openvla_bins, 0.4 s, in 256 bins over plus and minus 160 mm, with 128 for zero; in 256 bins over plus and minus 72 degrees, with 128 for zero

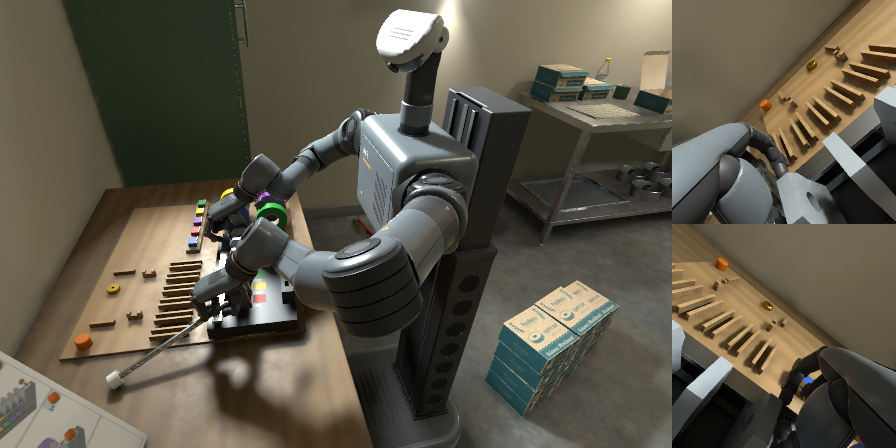R -300 42 1030, -6 83 55, -98 4 -17, 7, tips 18 29 108, 25 60 109, 6 45 63, -14 43 56. L -253 197 804, -5 88 48, 98 -4 18, 7, tips 17 -29 108, 25 -60 109, 6 -45 64, -14 -42 57. Base. Camera 673, 2 -83 -56

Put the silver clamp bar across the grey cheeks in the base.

127 124 125 128 128 128 0 128 128 128 128 128 128 128 128 128 128 128 128 128 125 126 128 128 128 0 128 128 128 128 128 128 128 128 128 128 128 128 128 128 128
